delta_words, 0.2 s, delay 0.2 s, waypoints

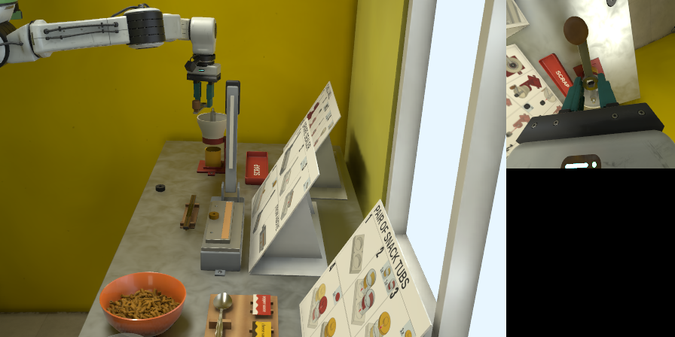R -140 538 1871, -1 100 0, -98 -1 22, 28. Base. Camera 790, 1 38 93, 100 -2 0

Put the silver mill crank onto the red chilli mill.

R right 22 down 15 away 73 ccw 13 close 12 B500500500
